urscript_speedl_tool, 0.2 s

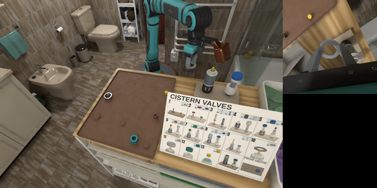R 202 507 638, 0 100 0, 67 1 74, 49. Base. Camera 737, -8 74 66, 99 11 0

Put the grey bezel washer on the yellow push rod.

speedl(in_tool([-0.184, 0.147, -0.011, 0.00, 0.00, 0.00]), a=5)
rq_move(164)
set_base([0.000, 0.000, 0.00])
